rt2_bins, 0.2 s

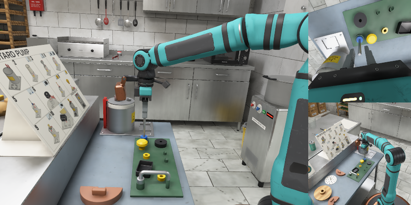R 364 -457 145, 0 0 -100, 33 94 0, 30. Camera 666 336 469, -38 -87 -31, -92 38 5

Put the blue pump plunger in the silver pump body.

0 128 127 125 128 128 128 186
